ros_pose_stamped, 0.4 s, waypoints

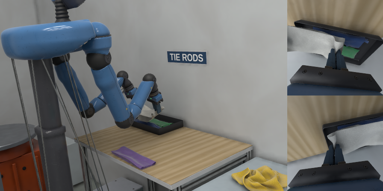R 550 -32 1008, 33 17 -93, -4 99 16, 8. L 550 165 1009, 33 -18 -93, 7 98 -16, 7. Base. Camera -689 -1557 1544, 59 78 -22, 78 -61 -9
right_pose: {position: {x: 0.5499, y: -0.0319, z: 1.0084}, orientation: {x: -0.008, y: 0.982, z: 0.085, w: 0.169}}
right_gripper: {position: 0.0079}
left_pose: {position: {x: 0.5505, y: 0.1649, z: 1.0095}, orientation: {x: 0.020, y: 0.981, z: -0.087, w: 0.171}}
left_gripper: {position: 0.0069}
base: {forward: 0.0000, left: 0.0000, turn_left: 0.000}

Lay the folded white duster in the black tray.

right_pose: {position: {x: 0.5921, y: 0.0476, z: 0.9946}, orientation: {x: -0.006, y: 0.987, z: 0.086, w: 0.133}}
right_gripper: {position: 0.0069}
left_pose: {position: {x: 0.5924, y: 0.2451, z: 0.9943}, orientation: {x: 0.015, y: 0.987, z: -0.086, w: 0.132}}
left_gripper: {position: 0.0077}
base: {forward: 0.0000, left: 0.0001, turn_left: 0.000}
